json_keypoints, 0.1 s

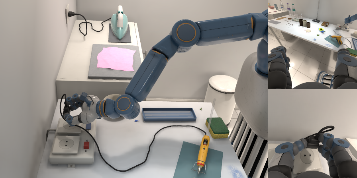R 142 -891 121, -29 -91 -31, -93 19 31, 24, tips 0 -23 115, 17 22 117, -17 25 118. L 390 43 281, 36 -85 -39, -89 -44 12, 115, tips 0 72 116, 15 -71 117, -15 -71 117. Camera 965 -756 753, -84 9 -54, 6 100 7
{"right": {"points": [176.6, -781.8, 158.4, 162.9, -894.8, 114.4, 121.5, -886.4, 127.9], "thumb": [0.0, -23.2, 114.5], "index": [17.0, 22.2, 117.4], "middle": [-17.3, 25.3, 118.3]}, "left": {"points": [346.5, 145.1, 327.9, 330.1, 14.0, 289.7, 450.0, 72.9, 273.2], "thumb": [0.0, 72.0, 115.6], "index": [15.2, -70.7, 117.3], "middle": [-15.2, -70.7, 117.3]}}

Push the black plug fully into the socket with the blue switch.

{"right": {"points": [173.8, -780.4, 155.1, 155.2, -892.3, 113.3, 127.5, -887.2, 122.4], "thumb": [0.0, 0.1, 98.7], "index": [15.5, 0.9, 104.6], "middle": [-15.4, 1.1, 104.6]}, "left": {"points": [346.3, 145.2, 328.1, 329.9, 14.0, 289.9, 449.8, 72.9, 273.4]}}
